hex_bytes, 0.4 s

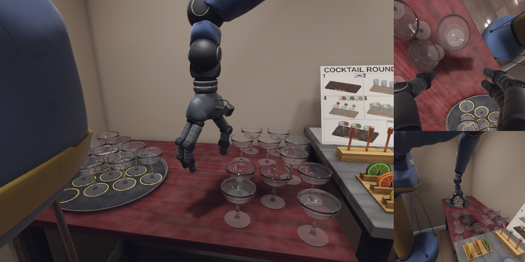R 19 278 576, 0 100 0, -77 0 -64, 104, tips 0 -64 176, 15 62 178, -15 62 178. Camera 446, -1 34 94, 100 3 0

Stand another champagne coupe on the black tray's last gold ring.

BD972C8CE7F5807B3C50B800800800800800800800800800
